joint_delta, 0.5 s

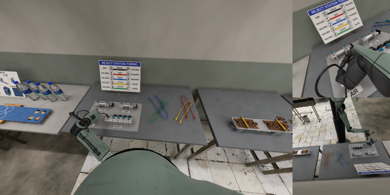R joints -39 17 92 -38 -71 119, 674 328 82, 59 50 -63, 53 -83 -17, 0, tips 24 42 130, 25 68 130, 8 54 76, -14 52 67. Torso joints 670. Base. Head -15 48. Camera 106 -21 798, 65 -17 -74, -26 -97 0

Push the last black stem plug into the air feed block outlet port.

R499503496501503503500t502525484i505478487m500499501r500500501 B500500500
